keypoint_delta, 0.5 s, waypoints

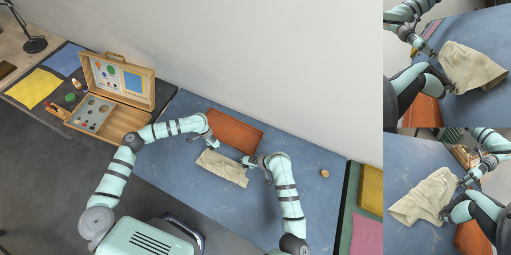R 246 867 239, 0 100 0, -87 0 50, 0, tips 12 32 105, 18 39 104, 4 40 105. L 96 868 330, 0 100 0, -87 0 49, 0, tips 11 -37 102, 17 -34 102, 3 -38 105. Base. Camera 910, -1 89 46, 100 1 0

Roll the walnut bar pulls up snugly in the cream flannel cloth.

R500498500568500461431500539t501461499i500545501m499544501 L500498500434500538566501463t502544503i501451504m501455500 B500500500
